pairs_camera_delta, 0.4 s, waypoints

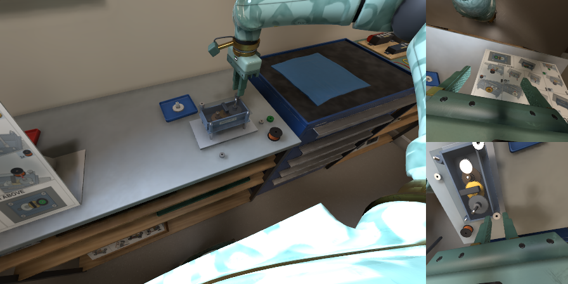R 84 -175 528, 0 57 82, -38 -76 53, 25. L -422 26 191, 1 57 82, -94 29 -19, 110. Base. Head -21 55. Camera 1278, 0 -57 -82

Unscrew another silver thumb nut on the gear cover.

R: position x=+0 y=+11 z=+15 rotation rx=+0.0 ry=+0.0 rz=-0.1 | L: position x=+0 y=+0 z=+0 | base forward=+0 left=+0 turn_left=+0.0
